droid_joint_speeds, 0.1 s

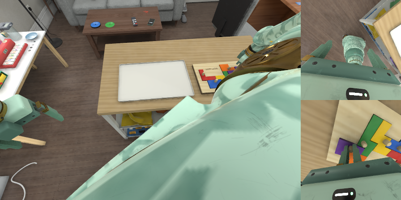R joints 37 95 -97 60 155 -48 131, 142 -746 39, 0 0 -100, 0 100 0, 12. L joints 71 36 -63 122 134 -143 135, 389 143 237, 0 0 -100, 0 -100 0, 110. Torso joints 352. Head -41 62. Camera 109 -43 589, 35 -31 -88, -66 -75 0

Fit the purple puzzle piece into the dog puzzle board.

[-0.01, -0.03, -0.04, -0.03, 0.06, 0.03, -0.06, 1.00, 0.00, 0.00, 0.00, 0.00, 0.00, 0.00, 0.01, 0.00, 0.000, 0.00, 0.00]
